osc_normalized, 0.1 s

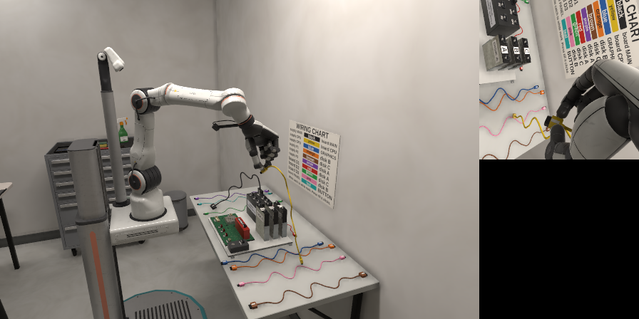R 498 -356 439, 11 -41 -91, 80 58 -16, 3, tips 24 49 155, 25 84 157, 9 63 90, -14 61 81, -31 59 73. Base. Camera 33 -1345 814, 33 90 -29, 94 -34 -1

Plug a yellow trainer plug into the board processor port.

[0.063, 0.032, 0.114, 0.006, -0.109, -0.080, 1.00, 0.000, 0.000, 0.000, 0.000, 0.000, 0.000, 0.000, 0.006, -0.005, 0.002, 0.009, -0.014, -0.004, 0.000, -0.006, 0.000, 0.000, 0.000]
